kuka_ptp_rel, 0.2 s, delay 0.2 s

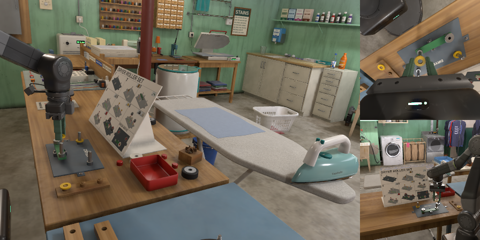R joints -33 6 112 0 62 56, 338 101 106, 0 0 -100, 39 92 0, 29. Torso joints 382. Base. Camera 236 -830 501, 49 81 -34, 87 -49 9

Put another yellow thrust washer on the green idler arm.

PTP_REL {A1 0.00, A2 1.69, A3 1.22, A4 0.00, A5 -2.91, A6 0.01}
GRIP(0.0)
